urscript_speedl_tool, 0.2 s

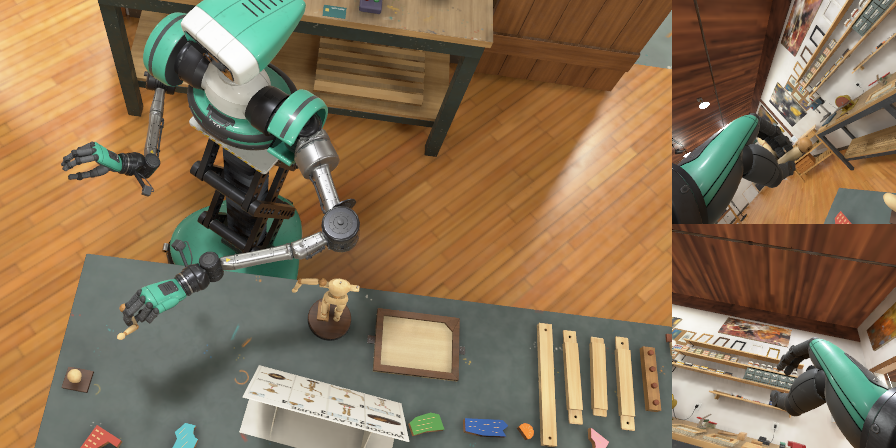R -536 1759 978, -91 7 -41, -13 -98 13, 32, tips 15 24 125, 23 70 125, 7 70 125, -10 40 66, -22 39 60. L -309 1689 546, -58 62 -53, 55 78 30, 10, tips 15 -33 124, 23 -58 125, 6 -58 125, -10 -43 56, -22 -42 51. Base. Camera 2926, 9 90 44, 99 -11 0

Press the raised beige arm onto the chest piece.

speedl(in_tool([0.000, 0.000, 0.000, 0.00, 0.00, 0.00]), a=5) # right
rq_move(170) # right
set_thumb([0.000, 0.000, 0.000]) # right
set_index([0.000, 0.000, 0.000]) # right
set_middle([0.000, 0.000, 0.000]) # right
set_ring([0.000, 0.000, 0.000]) # right
set_little([0.000, 0.000, 0.000]) # right
speedl(in_tool([0.000, 0.000, 0.000, 0.00, 0.00, 0.00]), a=5) # left
rq_move(255) # left
set_thumb([0.000, 0.000, 0.000]) # left
set_index([0.000, 0.000, 0.000]) # left
set_middle([0.000, 0.000, 0.000]) # left
set_ring([0.000, 0.000, 0.000]) # left
set_little([0.000, 0.000, 0.000]) # left
set_base([0.000, 0.000, 0.22])
